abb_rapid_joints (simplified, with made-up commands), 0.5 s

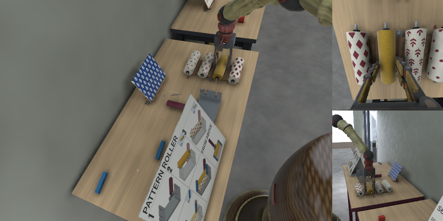R joints 58 63 23 46 0 47 38, 434 -648 42, 0 0 -100, 99 -11 0, 48. Torso joints 407. Base. Camera 394 214 839, 26 -52 -81, -95 -27 -13
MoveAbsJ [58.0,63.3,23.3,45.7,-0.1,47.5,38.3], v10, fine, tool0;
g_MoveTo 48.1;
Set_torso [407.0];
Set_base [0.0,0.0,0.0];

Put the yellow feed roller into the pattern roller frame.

MoveAbsJ [57.8,55.3,24.1,50.8,-0.1,49.7,38.6], v150, fine, tool0;
g_MoveTo 39.6;
